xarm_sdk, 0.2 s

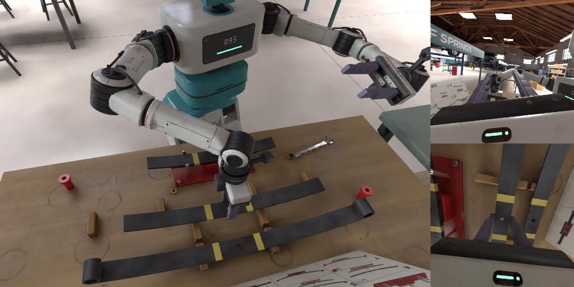R 530 -244 67, 0 0 -100, 95 -32 0, 45. L 547 82 392, -13 -96 25, -94 20 28, 62. Base. Camera 795 -484 743, -54 37 -75, 54 84 3
right.set_servo_cartesian([530.3, -243.8, 67.0, -179.8, 0.2, 71.1])
right.set_gripper_position(296)
left.set_servo_cartesian([547.0, 82.2, 391.6, 48.0, -68.2, 32.3])
left.set_gripper_position(415)
base.move(0.0, 0.0, 0.0)

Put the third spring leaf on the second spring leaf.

right.set_servo_cartesian([488.7, -229.2, 92.0, -179.8, 0.1, 71.3])
right.set_gripper_position(230)
left.set_servo_cartesian([546.0, 82.5, 392.2, 47.9, -68.3, 32.4])
base.move(-0.1, 0.0, 0.0)
